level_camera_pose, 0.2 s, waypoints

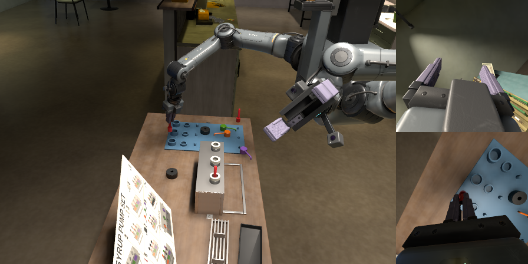R -117 831 1446, -17 96 20, 75 0 66, 10. L 168 258 476, -52 -22 -82, -58 80 16, 94. Base. Camera 1748, 2 53 85, 100 -3 0
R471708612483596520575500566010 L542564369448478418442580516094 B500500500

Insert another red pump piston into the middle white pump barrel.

R478703601483597519574499567007 L542564369448479418442580516094 B500499500
